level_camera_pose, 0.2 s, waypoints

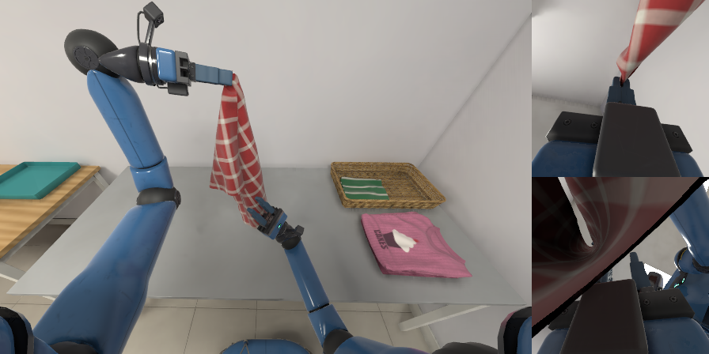R -30 435 348, -55 -83 6, -54 30 -79, 33. L -86 98 430, 94 21 26, -32 30 90, 3. Base. Head 0 42. Camera 1601, 0 67 74, 100 0 0
R492609337445417506446530421033 L478525357594521526468530590003 B500500500 E500500

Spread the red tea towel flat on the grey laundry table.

R492609337447415507436535432033 L478525357594521526469530590000 E500501
